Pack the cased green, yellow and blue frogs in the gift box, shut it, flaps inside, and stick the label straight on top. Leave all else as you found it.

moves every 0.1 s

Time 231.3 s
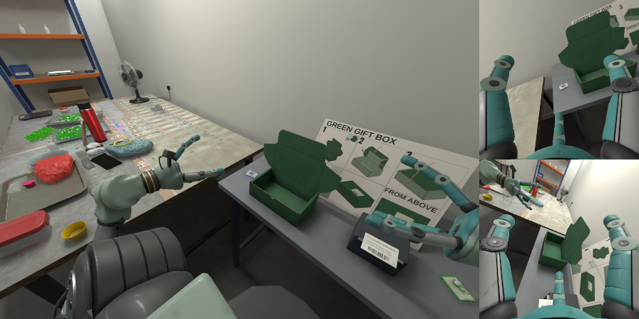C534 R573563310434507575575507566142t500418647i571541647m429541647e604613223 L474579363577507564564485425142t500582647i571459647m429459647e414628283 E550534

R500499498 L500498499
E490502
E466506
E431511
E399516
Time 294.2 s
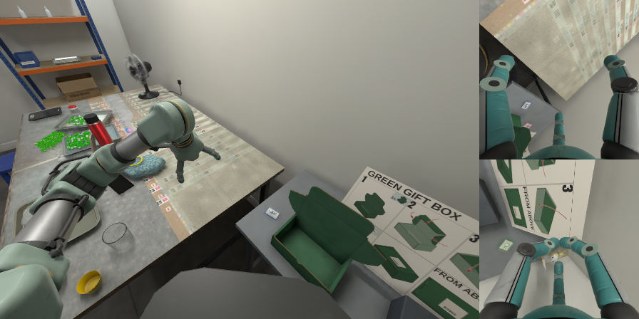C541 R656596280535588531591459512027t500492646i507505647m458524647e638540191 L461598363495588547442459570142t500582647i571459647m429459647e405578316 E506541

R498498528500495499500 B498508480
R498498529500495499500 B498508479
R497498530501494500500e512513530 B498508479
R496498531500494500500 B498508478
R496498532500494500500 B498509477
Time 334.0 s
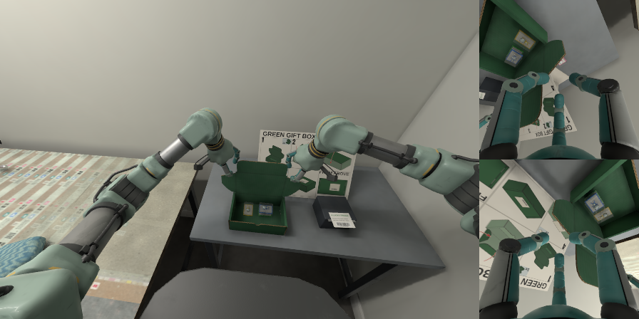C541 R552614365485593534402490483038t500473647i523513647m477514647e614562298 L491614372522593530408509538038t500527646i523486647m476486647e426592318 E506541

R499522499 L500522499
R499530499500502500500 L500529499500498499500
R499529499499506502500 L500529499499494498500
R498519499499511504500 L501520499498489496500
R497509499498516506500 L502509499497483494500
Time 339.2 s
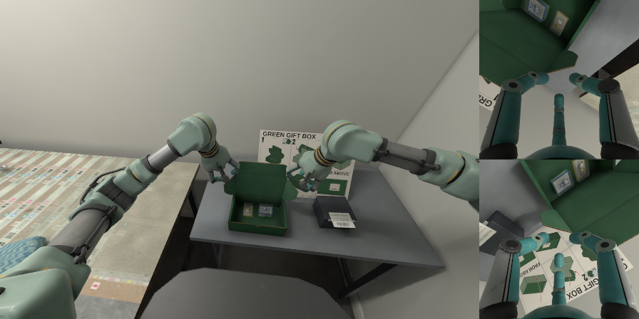C541 R553612355485593534462462585038t500473647i523514647m477514647e619559294 L488613362522593531446538425038t500527646i523486646m476486647e419591316 E506541

hold
hold
R489504488503495502500t500497500i502501500m498501500 L507488495499496501500t500497500i497502500m504502500
R478511478506490505500 L515477493497491501500t500496500i496502500
R467521468509485508500 L524466491496485501500t500496500i496502500m504502500e523458523
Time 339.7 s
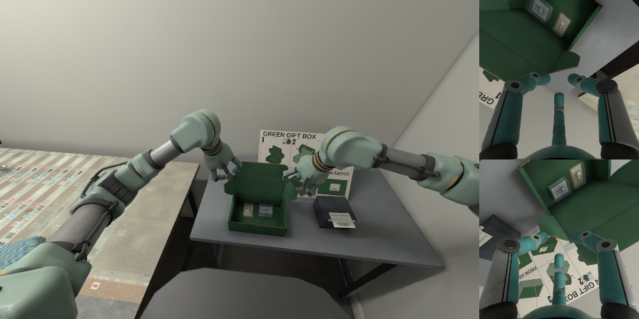C541 R549615351480591536458458581042t500471647i525515647m475514647e620561293 L491609361520593530450536421032t500524646i521488646m479488647e420587318 E506541

R463528465511482509500i501500500 L530461493495480502500t500496500i496502500m504503500e530450525
R461534464513480510500 L537462497495476502500t500496500i496502500m504503500
R461538466514480510500 L540466503495474503500t500496500i496503500m505503500
R463540469514481510500 L540476508496475502500t500496500i496503500m505502500
R466539474513483509500 L536484512497478502500t500496500i496503500m505502500
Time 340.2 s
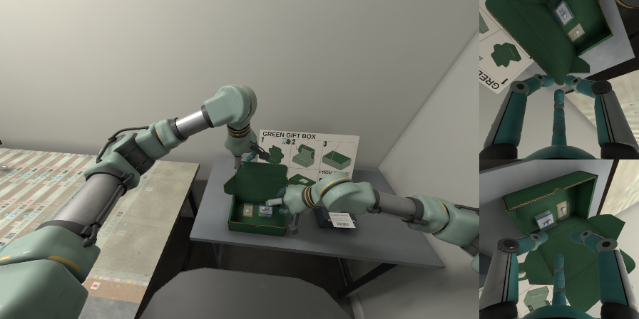C541 R532629338458580543446439559043t500470647i525515647m475515647e622580286 L505596362507596528478529407018t500518646i515491647m486492647e435566328 E506541

R472532479510488506500 L529491512498484501500t500496501i496502500m505503500
R478524484506493504500 L521495510t500496501i495502500m505503500
R486513490 L512497506500496500500t500495500i495502500m505503500
Lt500494500i495503500m505503500e512505500
Lt500494500i495503500m505503500
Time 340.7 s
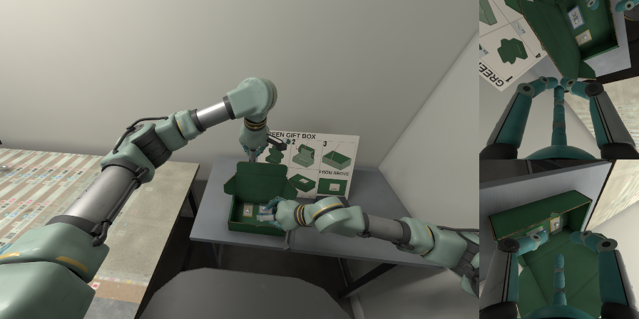C541 R525637334450574545445433550043t500470647i525515647m475515647e620591281 L512595365503596527488528405005t500511647i509494647m492495647e446560329 E506541

Lt500495500i495503500m504503500
Lt500498499i498501499m502501499
Lt500495497i494504496m507504496
hold
Lt500495498i494503497
R500499500 L498499499
hold
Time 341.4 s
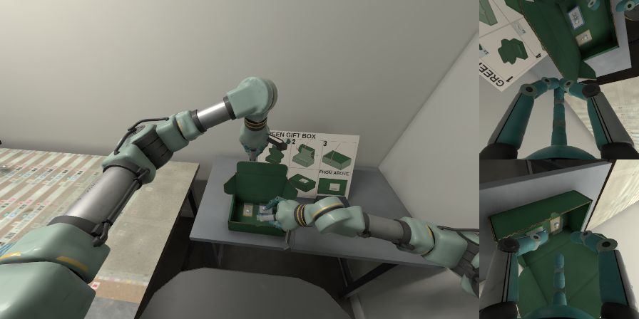C541 R526637334450574545445433550043t500470647i525515647m475515647e620591281 L512595365503596528488528405000t500508647i507496647m494497647e447561329 E506541

L498499499
hold
hold
R498509499 L498508498
R498517498 L498517499499499499500
R498522498 L498520499t500496498i495503497
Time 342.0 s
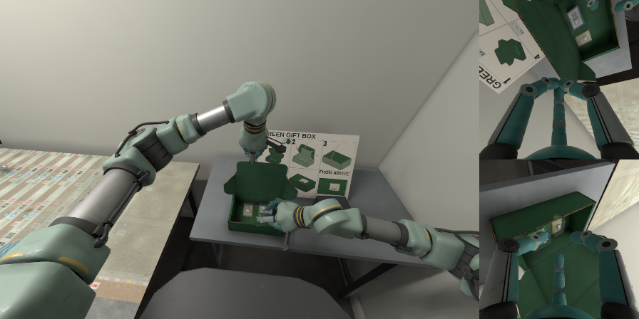C541 R525641334450574544445433550043t500470647i525515647m475515647e620593281 L512598365503596527488527404000t500508647i507496647m494497647e447562329 E506541

R499518499 L498515499
R499511499 L498507495
L498504489
L498504485501500500500
L497505482502500500500
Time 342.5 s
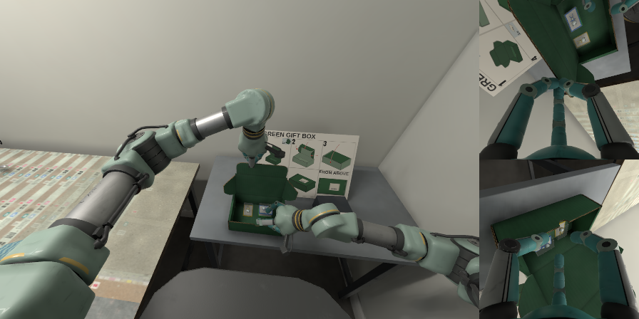C541 R526644334450574545445433550040t500474646i525515647m475515647e619595280 L512600363503596528489528405000t500508647i507496647m495496647e445565330 E506541

Rt500496501 L497506479503500500500
Rt500495501 L497506478504500499500m505504497e493507499
Rt500494502 L497507481505500499500i495503497
L498508486505500499500t500497498
Rt500493502 L498512486506500499500
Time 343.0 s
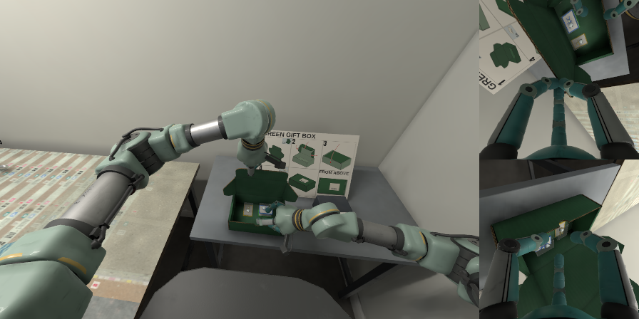C541 R526644334450574545445433550041t500473646i525515647m475515647e619595280 L511601357504593535489535407000t500508647i507496647m494496647e442565329 E506541

R499501499500500500500t500493502 L498516484507500499500
Rt500492502 L497523479508500499500i496503498
L497530476508500499500m505503498
Rt500492502 L497536478507500499500e495533493
L498535483508500499500e496535492
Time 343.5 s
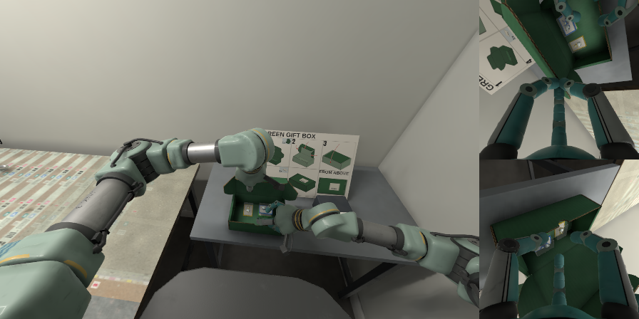C541 R526644334450574545445433549041t500472646i525515647m475515647e619595280 L510609349505589546490546412000t500508647i507497647m494497647e439571328 E506541

Rt500491503 L498531488508500499500e499537490
L498529492509500499500e499536489
Rt500490503 L499528497510500499500e498536488
L499525501511500498500
L500518502m505503497
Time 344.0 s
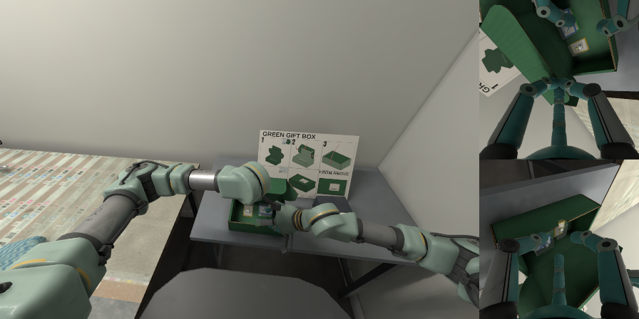C541 R525644334450574545445433549042t500472646i525515647m475515647e619595280 L510621347507582557491558419000t500508647i507497647m494497647e438585324 E506541

Rt500490503 L500508501t500497498
L499494498498500500500
Rt500489503 L499483496493500501500
L499474498490500501500
R499502499 L500470502489500502500
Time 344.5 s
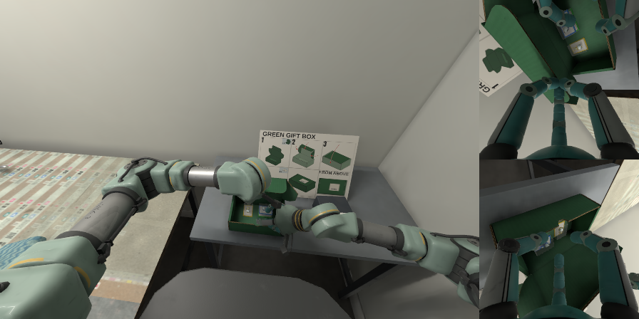C541 R525644334450574545445433549042t500472646i525515647m475515647e619595280 L510617347506585553491553416000t500508646i507497647m494497647e438583325 E506541

R499498499t500489502 L500469506490500501500
R499493499t500488502 L501469509492500501500
R500484499 L500468508495500500500e502475506
R500478498 L500467504e502476505
R500479498t500496501 L499475501499500500500
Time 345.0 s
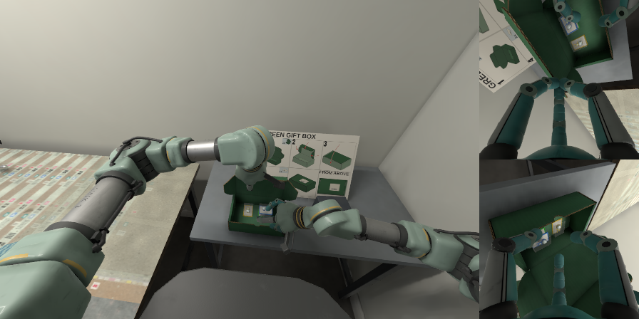C541 R526640334450574545445433550049t500461648i525515647m475515647e619593280 L510605349505589545490545411000t500508646i507497647m494497647e439570328 E506541

Rt500507499 L499485499
Rt500509498
Rt500508498
hold
hold
R501489500502491495500 L497497501498505501500t500499499i498501498m502501498
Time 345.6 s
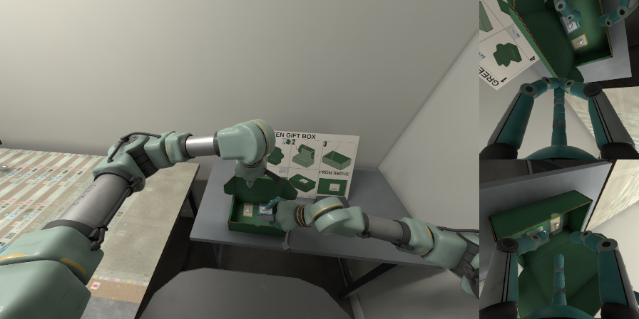C541 R526638334450574545445433550043t500470646i525515647m475515647e620592281 L510603349505589545490545411000t500508646i507497647m494497647e439567328 E506541

R504479500504483491500 L495496502495510502500t500509500i507496500m492495500
R506469502506474487500 L493495505492516503500t500519500i517490500m482489500
R507465502507470485500 L491495507490520504500t500521501i519489501m480488501
R508463502508467485500 L491495508489522504500t500513500e493513497
R508462502508466485500 L490495508489523503500m493496500e495513497
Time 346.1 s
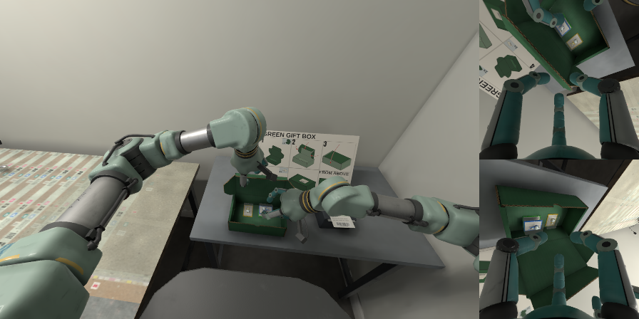C541 R528627334450579534422441522043t500470646i525515647m475515647e622577286 L508602351510594533469535411041t500530647i525487647m476486647e436569328 E506541

R508463502508465487500 L491495508490523502500i502498500e496513497
R508464503508464488500 L490496508490523501500e496512497
R508465504507463489500 L491496508491523500500
R508466505507463490500 L491497507491524500500t500499500i499500500m501501500
R508468506507463491500 L491498507491524499500
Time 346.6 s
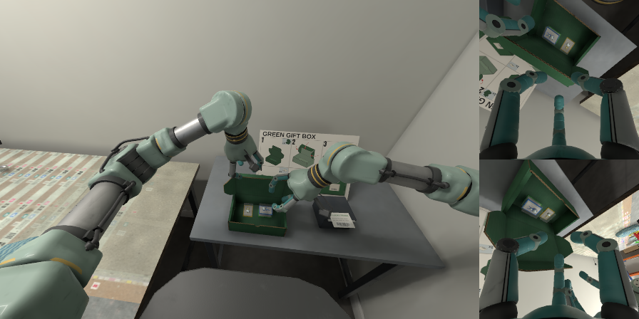C541 R532613335451585518414456474043t500470646i525515647m475515647e622562290 L505601355516598515441522422045t500530646i526485647m473485647e434573327 E506541

R508471506508463493500 L491498508491524498500
R509474508508463494500 L491499508491524497500
R509477509507462495500 L491500508491524497500
R509479511507462496500 L491501507492524496500
R509483512507462497500 L490502507492523495500
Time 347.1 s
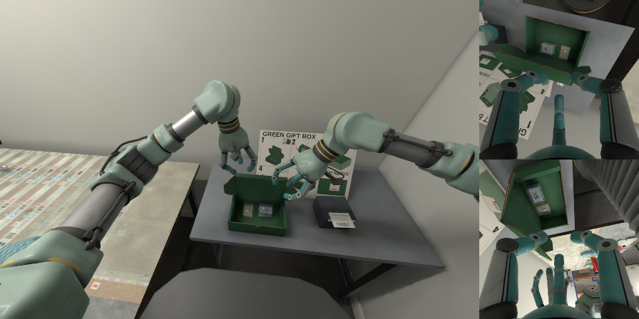C541 R536603339453588502437468430043t500470646i525515647m475515647e619556294 L502601358522598496419516444043t500529646i526485647m474485647e435574326 E506541

R509487513507462499500 L490503508493523494500e503496502
R509490515506462500500 L490503508493523493500e503494502
R509494516506462501500 L491503508493523493500e507492503
R510497518506462502500 L491504507493523492500e509492503
R510502520506462503500 L491504507493523491500e512493503
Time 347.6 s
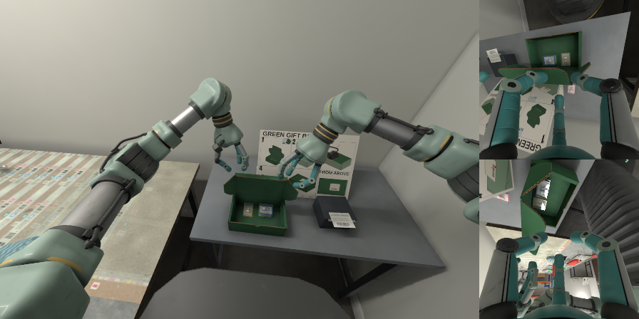C541 R540600345457589485482475405043t500470646i525515647m475515647e612556300 L498603361526594477406519471043t500529646i526485647m474485647e436572327 E506541

R511505521505463504500 L491505507493522490500e513492503
R511509523505464505500 L492505507494520491500e516492503
R512512525504467506500 L492505506495517492500e516493502
R511514525503475505500 L492505507497512494500e515493502
R510514522502485503500 L492505506498508496500e513495501
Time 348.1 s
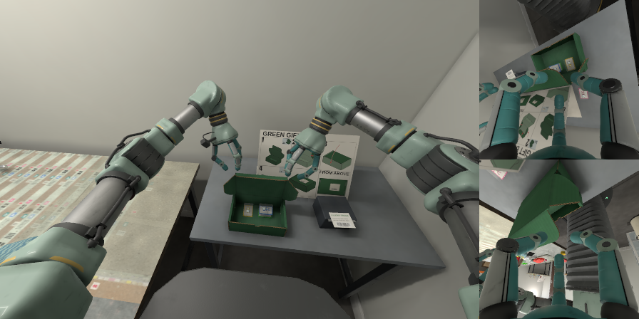C541 R545604355461587470531481407043t500470646i525515647m475515647e599559308 L495605363529588462405530495043t500529646i526485647m474485647e440569328 E506541

R507509514 L494504504e511497501
R504504506501498500500 L496502501500502499500
hold
hold
hold
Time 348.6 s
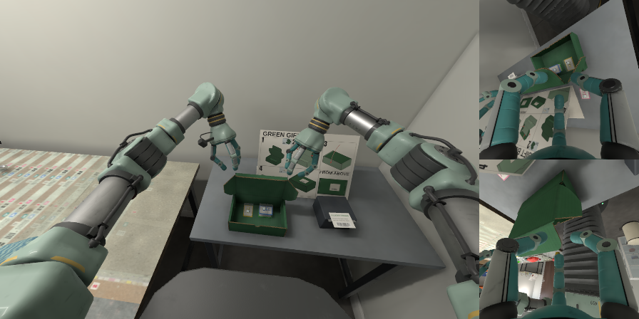C541 R547606358462587468537483409043t500470646i525515647m475515647e594560310 L494606365530587460405532499043t500529646i526485647m474485647e441569328 E506541

hold
hold
R498504499 L501503497
R497509499 L502508497500499500500
R496514499 L503513497
R495515499 L504514497
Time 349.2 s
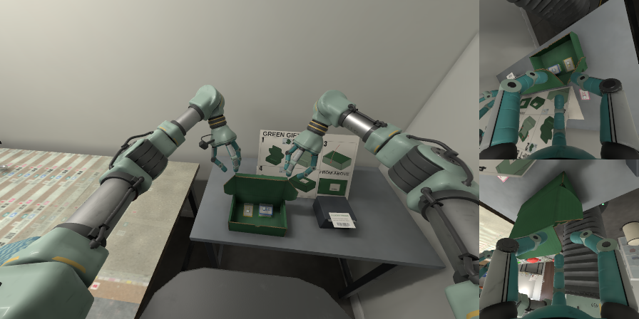C541 R547609359462587468536483409043t500470646i525515647m475515647e594562311 L494609365530587460405531498043t500529646i526485647m474485647e442570327 E506541

R495515499 L504514497
R496514499 L504514496
R496511497504500500500 L503511496504500499500
R497509496508500499500 L502509495508500499500
R497507494512500499500 L500507494512500498500
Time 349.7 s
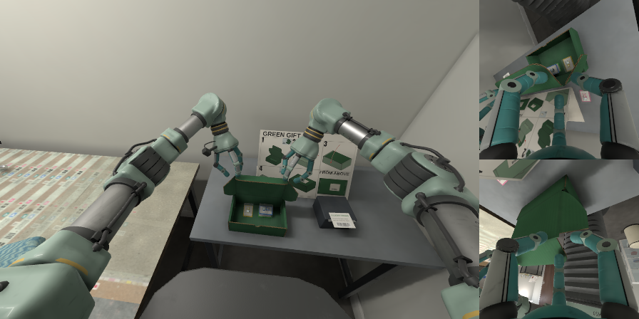C541 R545615358462588471537485408043t500470646i525515647m474515647e594566310 L496615364530588463405532499043t500529646i526485647m474485647e441576326 E506541

R497507494513500499500 L501507494513499498500
R497512495509500501500 L501512494509499497500
R496517497503501504500 L503517496502498495500
R496522499493503509500 L503522498491497493500
R496523501486504514500 L504523500483496490500i499500499
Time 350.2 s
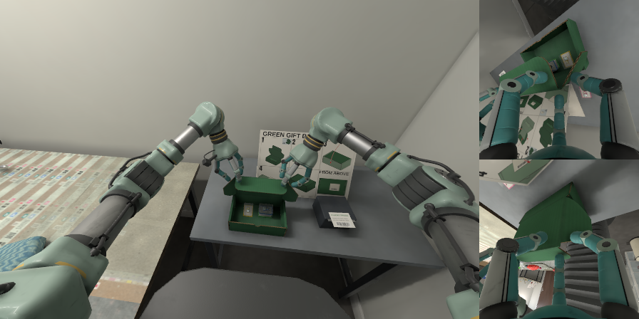C541 R544620358459589479536495407043t500470646i525515647m475516647e599572307 L497620363535589471407537500043t500529646i526486647m474485647e437584324 E506541

R496520500485506518500 L503520499481494487500
R495515497488508521500 L503514496484492483500
R494511494494509521500m500497500 L503510492489491481500e497525490
R494507492498509520500m501496500 L503507490493491481500i497499500
R495504493500507514500 L502504492497493486500t500497499i495501499m505503498
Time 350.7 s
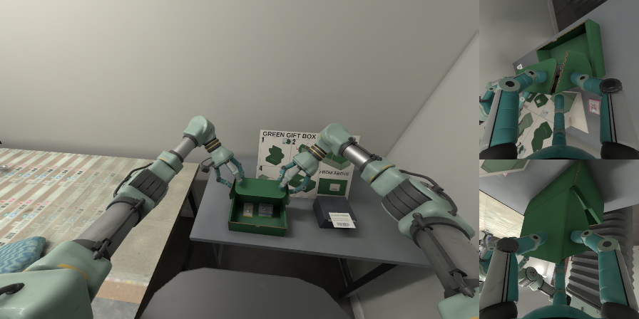C541 R542626357435571472529490405045t500470646i527515647m473518647e598581304 L499626362557571458418555482044t500529646i528486646m474485647e438591321 E506541

Rm502495499 Lt500495499i492502498m508504497
Ri498500500m502495499
Rm502495499
Rm502495499 L502500498500500500500t500498500i494502499m501501500
hold
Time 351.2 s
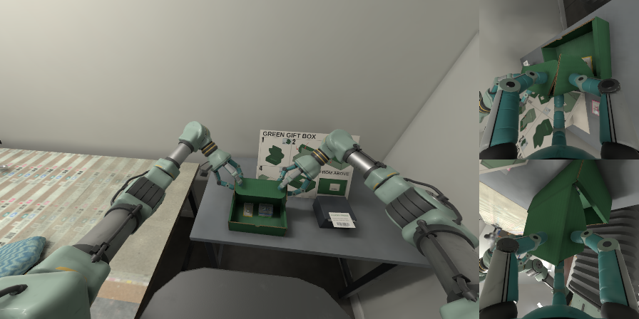C541 R542626356430567475527492404044t500470646i527515647m474515646e600584302 L499626361563566460423560478035t500526645i526486645m482489644e436594319 E506541

Li495503499
Ri497500500 Lt500501500i497502500m499499501
Rm502496500 Li498501500m497498501
R496502494498500501500 L501502492t500502500i499500500m497498501
R493506487494500501500 L501507483501500500500t500501501i499500500m497498501
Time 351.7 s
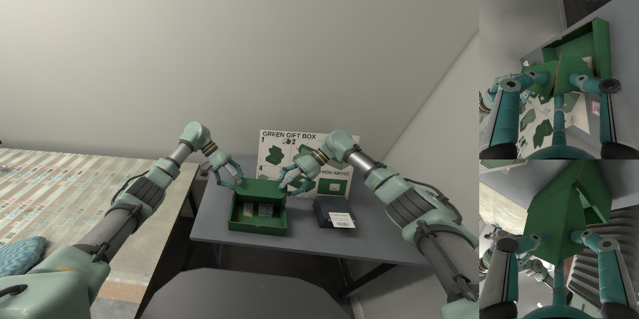C541 R542626356430567475527491404044t500470646i526515647m474515647e600584302 L499626361563566460423560479037t500528645i526486646m480488645e436595319 E506541

R491511480 L500511476506500499500t500501501i500499500m497498501
R490515474498500500500m503495499 L499511475512500498500t500498500i497502499m501501500
R492516474506500498500i497501499 L499510476519500498500t500497499i496503499m503502499
R493515476513500496500 L499510478522501500500i494503498m504503498
R494513480518499494500i496500499 L499510479524501502500
